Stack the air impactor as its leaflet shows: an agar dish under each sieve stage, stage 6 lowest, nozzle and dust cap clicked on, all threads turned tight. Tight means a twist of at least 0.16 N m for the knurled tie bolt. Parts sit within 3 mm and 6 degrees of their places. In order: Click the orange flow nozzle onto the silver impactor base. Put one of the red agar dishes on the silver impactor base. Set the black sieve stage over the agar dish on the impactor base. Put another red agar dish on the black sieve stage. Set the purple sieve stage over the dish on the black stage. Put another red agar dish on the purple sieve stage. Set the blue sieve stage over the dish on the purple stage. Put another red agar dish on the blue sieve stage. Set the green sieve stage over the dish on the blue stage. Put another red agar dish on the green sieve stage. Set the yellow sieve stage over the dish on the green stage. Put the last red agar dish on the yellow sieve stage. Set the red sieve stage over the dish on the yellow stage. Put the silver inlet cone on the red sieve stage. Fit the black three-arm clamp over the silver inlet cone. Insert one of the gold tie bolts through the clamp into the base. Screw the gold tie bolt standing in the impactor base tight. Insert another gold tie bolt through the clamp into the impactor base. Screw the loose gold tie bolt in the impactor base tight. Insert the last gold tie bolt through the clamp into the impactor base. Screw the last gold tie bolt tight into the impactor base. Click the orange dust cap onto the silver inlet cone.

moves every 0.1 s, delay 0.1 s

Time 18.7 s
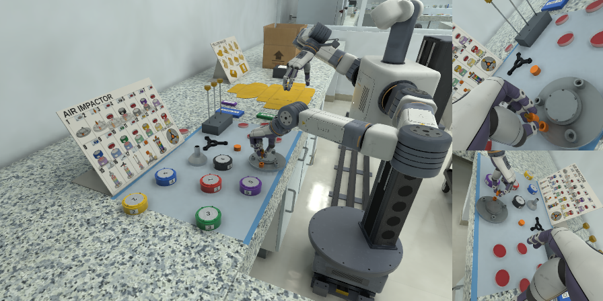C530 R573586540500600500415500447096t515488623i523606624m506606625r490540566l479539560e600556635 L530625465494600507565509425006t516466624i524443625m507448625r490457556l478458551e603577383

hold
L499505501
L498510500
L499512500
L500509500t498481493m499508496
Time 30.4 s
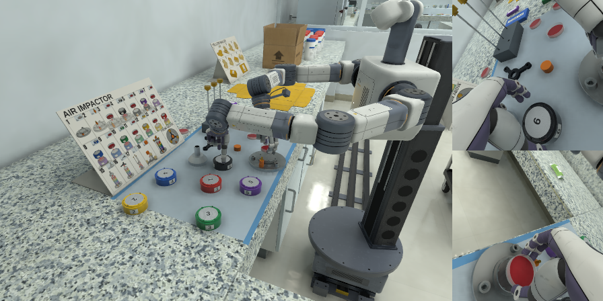C530 R536624477500600500519500402047t516514625i524576625m506576625r490543556l478541551e566583572 L494628472500600500510500400081t515501624i524405625m506405625r490460566l479461560e568581417

hold
hold
hold
R501508499 L500508500
R501514499 L500516500
R500516499 L500518500
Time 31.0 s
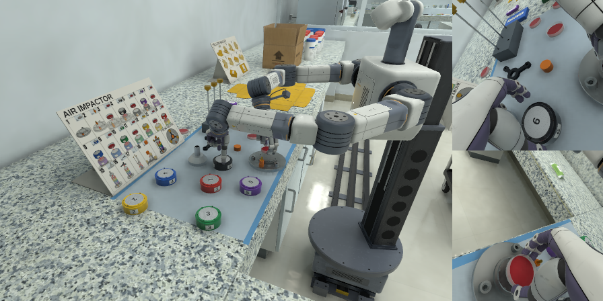C530 R537627477500600500519500402047t516514625i524576625m506576625r490543556l478541551e566584572 L494630472500600500510500400081t515501624i524405625m506405625r490460566l479461560e568582417

R500512499 L500514500
R500508500 L500510500
R501505500 L500507500
R500504500 L500503500
R500503500t500518497m500491498
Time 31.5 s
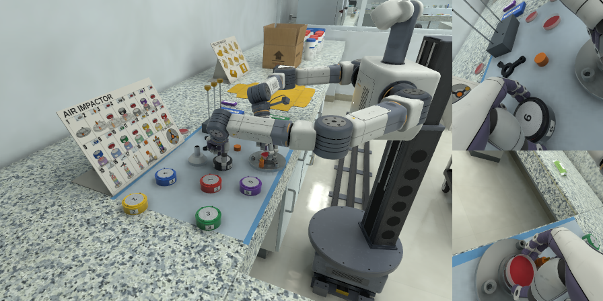C530 R537632476500600500519500402047t516514625i524576625m506576625r490543556l478541551e566588572 L494636472500600500510500400081t515501624i524405625m506405625r490460566l479461560e568585418

hold
hold
Rt500510499i499496499m500496499 Lt500494500i500505500m500505500
R500501501t501500500i500501500m500500501
R500500500t500498500i500502500m500502500 Lt500494500i500505500m500505500
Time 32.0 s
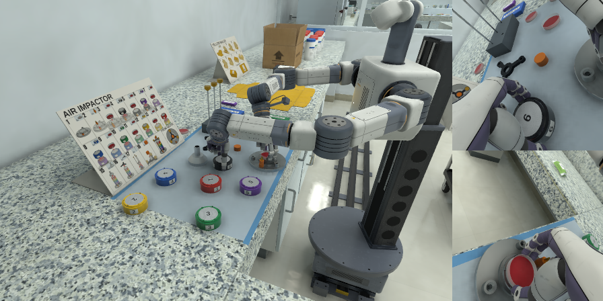C530 R537632476500600499519499402048t515513624i524576625m506576625r490543556l478541551e566588572 L494636472500600500510500400076t515499624i524408625m506408625r490460566l479461560e568585417

R500500500t500496500i500504500m500504500 Lt500495500i500505500m500505500
R500500500t500494500i500509500m500510500r500499502l500499501 Lt500499500i500501500m500501500
R500498500t500495500r500497503l501497503 Lt500494500i500502500m500502500l500499499
R500492501t499499500i500505500m500505500r500498506l501498505 Lt501487500i499505500m500505499r500500497l500500498
R499486503r500499504 L500499500t501481499i499509500m500508499l501500497
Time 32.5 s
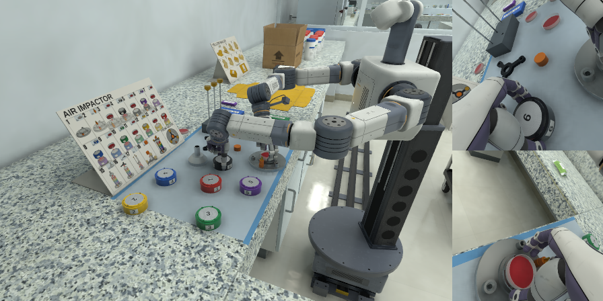C530 R537631476500600500519500402064t516506625i524585625m506586625r490541558l479539553e566588572 L494636472500600500510500400069t515495624i524412625m506411625r490460566l479461559e568585417

R498481511500502500500l500500502 L501492500r500500497l501500497
R496479520500503500500r500500502l500500502 L503484501t501482499i499511500m500510499r500500497
R493482533500503500500r500500502e501488529 L512478502r500500497l501500497e508487487
R492488542500503499500r500500502 L523477503r500500497e513486479
R491495547500504500500r500500502l500500502 L533478504t500481499r500500497l500500498e519488473
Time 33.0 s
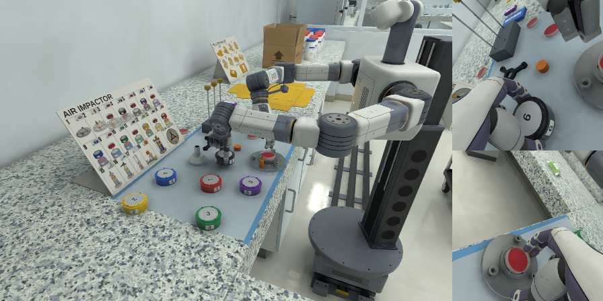C530 R535622487500600500515500401063t515508624i524586625m506586625r490540563l478539557e566583579 L498630472500600500510500400066t515493624i524413625m506412625r490460561l479461555e569583415

R491500548500504500500r500500502 L540480506e521491472
R491505548500504499500r500500502 L543481506r500499498l500499498e524490472
R491508548501503499500l501500501 L545484506
R491510547501503500500 L546488507
R491511545500504500500 L545492507t501481499i500510500r500499499l500499499
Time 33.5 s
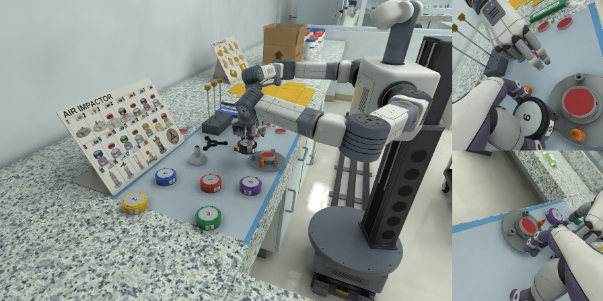C530 R531623512500600500508500400063t515508624i524586625m506586625r490540566l479539559e571584600 L519620475500600500510500401066t515493624i524413625m506412625r490459558l479460552e580577401

R493513539500504500500e513506528 L540500505
R494513531500503500500e511504521 L531507504
R495513521501502500500 L520512503i499510500r499499499l500499499
R497512514501502500500 L510513501
R498508507 L503509500
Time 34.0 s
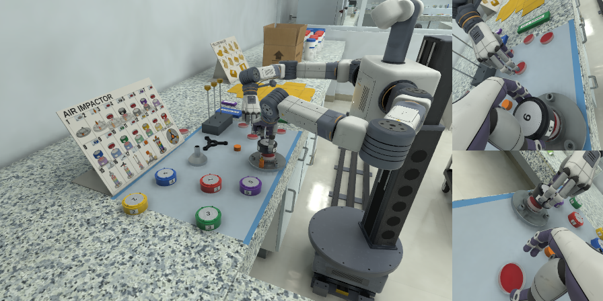C530 R528630529500600500502500400063t515508624i524586625m506586625r490540566l479539560e578588613 L536623477500600500510500400066t515493624i524413625m506412625r490458556l478459551e589577392

hold
hold
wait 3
R500499500
hold
hold
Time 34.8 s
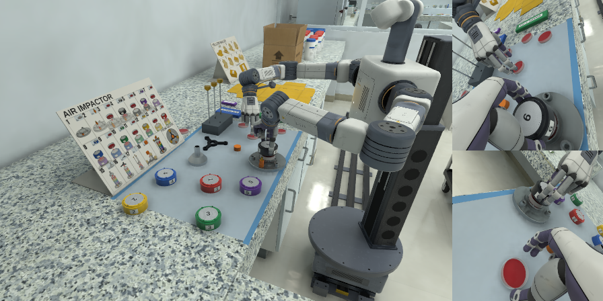C530 R527631530500600500502500400063t515508624i524586625m506586625r490540566l479539560e578589614 L536624477500600500510500400066t515493624i524413625m506412625r490458556l478458551e590578392

R500499500
hold
hold
R501507499 L501506500t502481499r500499499
R501514499 L502513499
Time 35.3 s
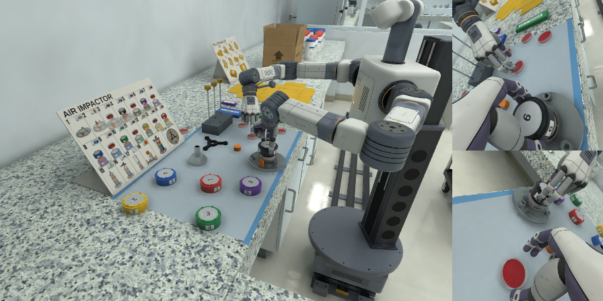C530 R527631530500600500502500400063t515508624i524586625m506586625r490540566l479539560e578589614 L536624477500600500510500400066t515493624i524413625m506412625r490458556l478458551e590578392

R501516500 L501514499
R500513500 L500511500
R500509501 L500508500
R500506500 L500505500
R500503500 L500503500
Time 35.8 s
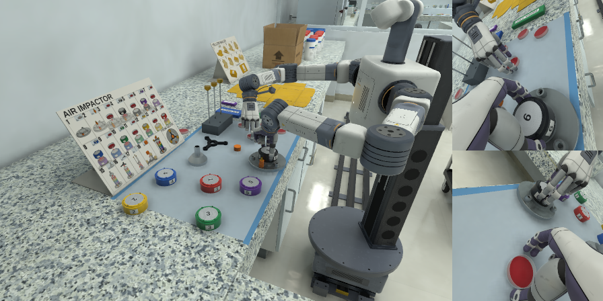C530 R528638530500600500502500400063t515508624i524586625m506586625r490540566l479539560e579592614 L537630477500600500510500400066t515493624i524413625m506412625r490457556l478458550e590580392

hold
hold
hold
Rt500511500i500489500m500489500 L500501500t501490500i499505500m500505500
Rt500504500i500498500m500498500 Lt500499500i500500501m500501500
Rt500503500i500497500m500497500 Lt500502500i500498500m500498500
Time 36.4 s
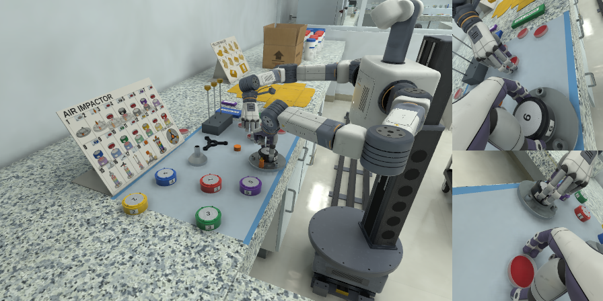C530 R528638530500600500502500400053t515513625i524580626m506581625r490540566l479539560e579592614 L537631477500600500510500400067t515494624i524413625m506412625r490457556l478458550e590581392

Rt500500499i500499500m500499500 Lt500504500i500496500m500496500
Rt501508499i499494499m500494499r500500499l500501499 Lt500507500i500493499m500493500r500501502l500501501
Rt501514498i499491499m500492498r500500497l500500497 Lr500502506l501502505
Rt500501500i500499500m500499500r500500501l500500501 Lt500503500i500497500m500497500r500501504l500501504
Rt500508500i500497500m500497500r499500500l501500500 Lr500503504l501502504
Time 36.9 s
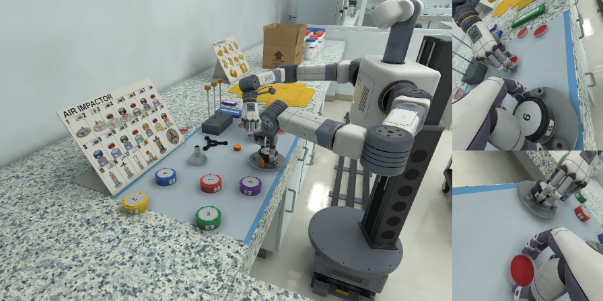C530 R528638530500600500502500400048t515515624i524578625m506578625r490540564l479539558e579592614 L537631477500600500510500400082t515502624i524405625m507405625r490459559l478460553e590581392

Rt500514498i499493499m500494499r500501498l500501498 Lr500501505l500501504
Rt501518497i499491499m500492498r500500497l501500497 Ll501501504
R500496500t501518497i499490499m500491498r500500497l501500497 L500495500r500499503l500499503
R500488499r500500497l501500498 L500487500r500500502l500500502
R502481493500502500500m500491498l500500498 L499479498r500500501l500500501
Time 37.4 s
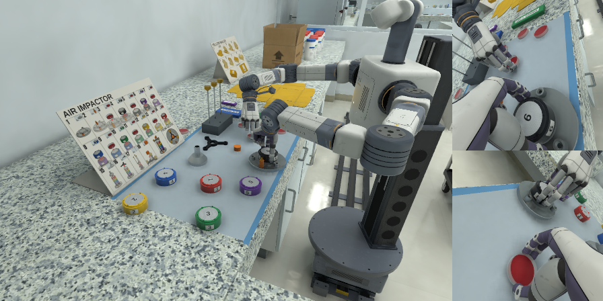C530 R528637530500600500502500400047t515516624i524578625m506578625r490541562l479539556e579592614 L537630477500600500510500400082t515501624i524405625m507405625r490460565l479461559e590581392

R504478483500503500500r500500497l500500498e494486493 L497473493e502490498
R505478472500504500500e491483486 L493475483e506490497
R507479463500505500500r500501497l500501498 L488482472e506494496
R508481457500506500500 L484491464e509498494
R509483455500506500500 L482498460
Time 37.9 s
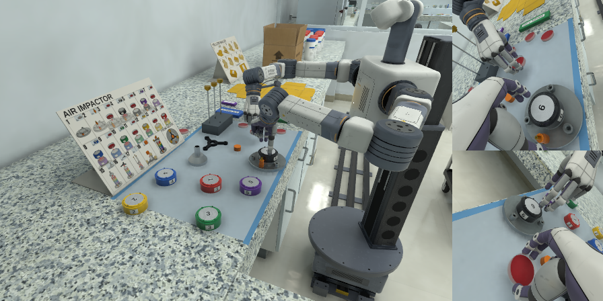C530 R530626517500600500495500400047t515516624i524578625m506578625r490541558l479540553e575585609 L533619468500600500510500400082t515501624i524405625m507405625r490460566l478461560e592577390

R508485454500506500500r500501498l500501499 L482503460
R508486454499505500500 L482507460
R509488454499505500500e491487468 L482510462
R509489455500506500500e492484465 L483512463
R508492459500506500500e494487467 L486513468
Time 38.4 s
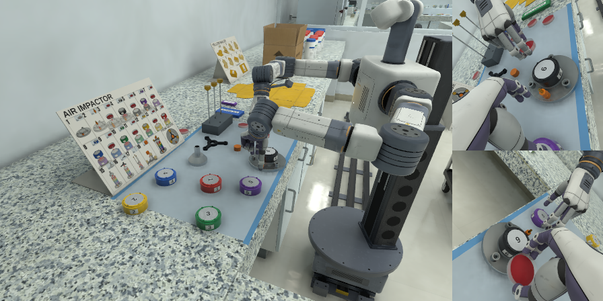C530 R534618493500600500485500401047t515516624i524578625m506578625r490542556l478541551e569579593 L523621448500600500510500400082t515501624i524405625m507405625r490460566l478461560e595578388

R508496463500506500500e496491470 L488514473
R505499471499505501500 L490511480
R504503480499504501500 L494511487
R502505489 L497508492
R501503495500501500500
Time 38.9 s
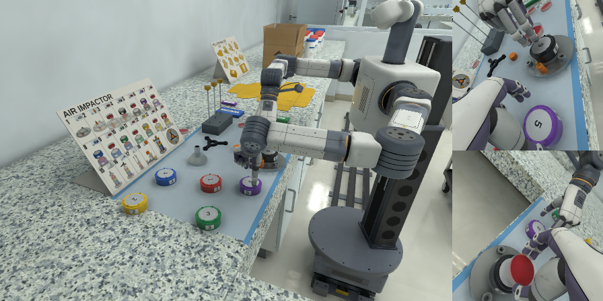C530 R537618477500600500476500403047t515516624i524578625m506578625r490542556l478541551e566575579 L518628436500600500510500400082t515501624i524405625m507405625r490460566l478461560e594581389

hold
hold
L500500500
R500504501 L500505500
R500511503 L499513500
R500515503 L499517500
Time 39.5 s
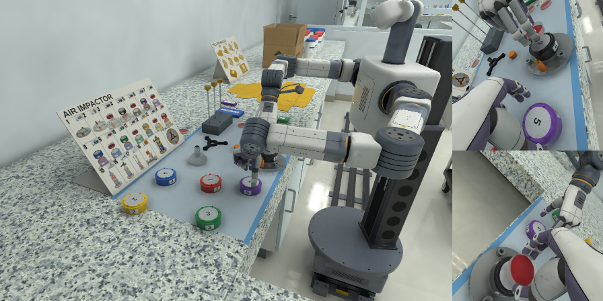C530 R537619476500600500475500403047t515516624i524578625m506578625r490542556l478541551e566575578 L517629436500600500510500400082t515501624i524405625m507405625r490460566l478461560e594581389

R500513502 L500516501
R501510501 L501512501
R501507500 L501509500
R500505500 L500505499
R500503500
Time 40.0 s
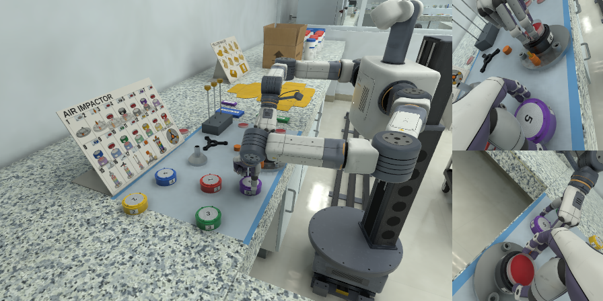C530 R537625477500600500475500403047t515516624i524578625m506578625r490542556l478541551e566579579 L517636436500600500510500400082t515501624i524405625m507405625r490460566l478461560e593584389

R500502500
hold
hold
Rt501509499i500495499m500495499 Lt500490500i500510500m500510500
Rt501500500i500499500m500499500 Lt500495500i499502500m500503500
Rt500498500i500502500m500502500 Li500503500m500503500
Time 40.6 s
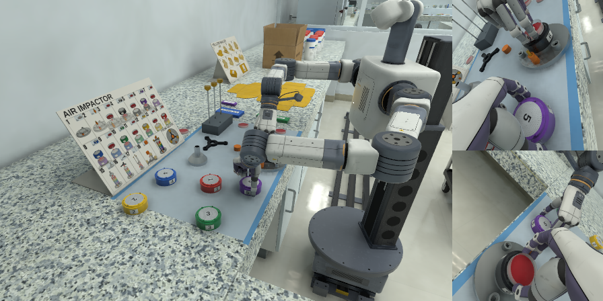C530 R537626477500600500475500403048t515516624i524578625m506578625r490542556l478541551e566579579 L517637436500600500510500400077t515499624i524407626m507407625r490460566l478461560e594584389

Rt500496500i500504500m500504500 Lt500499500m500501500
Rt500493500i500507500m500507500r500499502l500499502 Lt500492500i500505500m500505500r500500499l501500499
Rr500498506l500499504 Lt500485500i499508500m500508499r500500497l501500497
Rt500496500i500503500m500503500r500500505l500499503 Lt501482499i499509500m500509499
Rt500499500r500499503l501499505 Lr500500497l501500497
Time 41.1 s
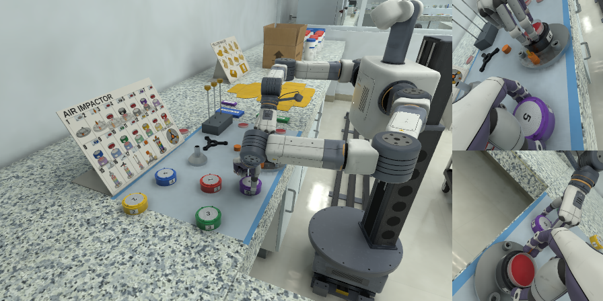C530 R537626477500600500475500403062t515509624i524585625m506585625r490541558l478540553e566579579 L517637436500600500510500400068t515494624i524412626m506412625r490460565l479461558e594584389

R500496501r500500502 L500496501t501482499i499509500m500510499r500500497l501499497
R500488502r500500502l501499504 L500489501
R501482510r500500502l500500502 L500483502r500500497l500500498
R502482523r500500502e503488522 L502480505r500499497l500500498
R503487536r500500502 L504478510
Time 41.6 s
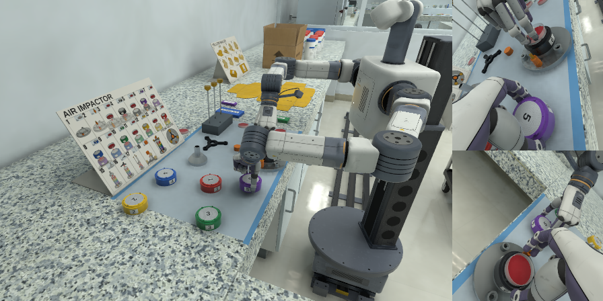C530 R537622479500600500475500403063t515508624i524586625m506586625r490541563l479539559e566577581 L517633436500600500510500400066t515493624i524412626m506412625r490460560l479460554e594583389

R503492546r500500502 L507478516
R504496551e505502527 L509480521t500482499r500499498l500499499e502490499
R504500552e515502547 L511482525
R504501553e518501547 L512484528
R504502553 L513487530i500509500r499499499l500499499
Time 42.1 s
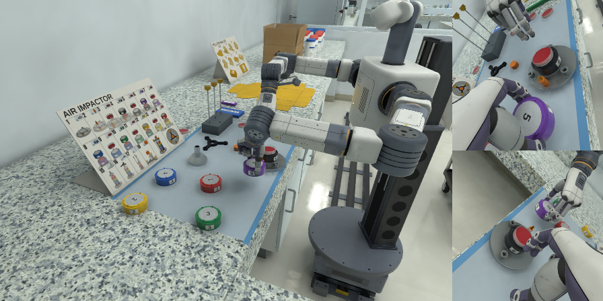C530 R539618502500600500475500403063t515508624i524586625m506586625r490540566l479539559e572576602 L521623445500600500510500400066t515493625i524412626m506412625r490459557l479460552e594578388

R505505552 L514490531
R504507552 L514491531
R504508552 L513493531
R504509551e529505537 L513495530
R504510550 L513496528
